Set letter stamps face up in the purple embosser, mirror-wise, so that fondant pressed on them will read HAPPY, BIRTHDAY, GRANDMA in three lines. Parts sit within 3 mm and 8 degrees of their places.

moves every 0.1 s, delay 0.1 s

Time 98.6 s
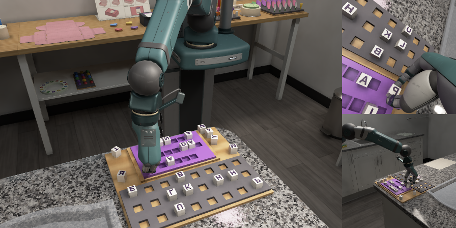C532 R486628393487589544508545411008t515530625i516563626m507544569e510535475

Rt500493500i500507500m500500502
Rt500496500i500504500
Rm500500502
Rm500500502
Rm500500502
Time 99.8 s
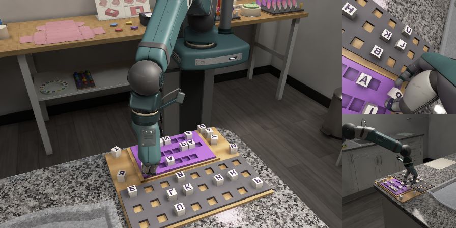C532 R486628393487589544508545411018t515524624i516570626m507543574e510535475

R500486500t500502500i500497500m499500500
R500484500499499500500t500502500i500498500m500500498
R500487501495498502500t500499500i499502500m500500501
R500494503489496504500t500499500
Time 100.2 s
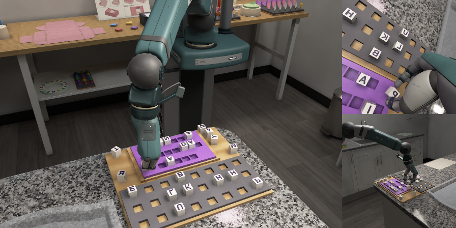C532 R486623393487589543508544411012t515527624i516566625m506543573e510533476

R500498505481493508500
R499500506477491511500i500501500
R500501506479492510500
R500503504484494508500
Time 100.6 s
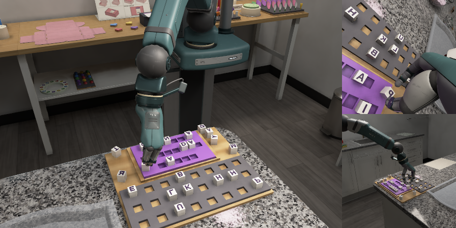C532 R485622394475595520513524404014t515526624i515567625m507543574e512521484

R500503501491497505500
hold
hold
R500499500500500500500
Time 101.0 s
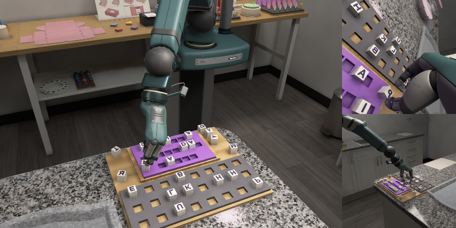C532 R485623394467594504517510402014t515526624i515568625m507543574e514517488

R500500500
R498500500500505497500
R496501499501510494500
R495501498501512492500
R496502498501512492500
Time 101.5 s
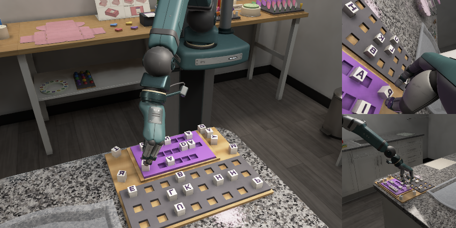C532 R484623394471596507511510401014t515526624i515568625m507543574e513517488

R497506499
R498511500500503498500
R499512500
R500510500t500504500i500496500
